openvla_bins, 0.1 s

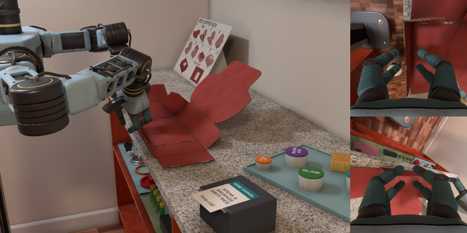R -119 16 1185, -10 64 76, -67 -61 42, 16, tips 19 -16 131, 19 16 131, -19 16 131, -19 -16 131. L -151 -50 1389, 15 92 36, 95 -23 21, 34, tips 19 25 131, 19 -25 131, -19 -25 131, -19 25 131. Base. Camera 1389, -3 -94 -33

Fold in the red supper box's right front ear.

125 141 126 129 130 129 37 128 128 128 128 128 128 128 128 128 128 128 128 128 128 128 128 128 128 79 128 128 128 128 128 128 128 128 128 128 128 128 128 128 128
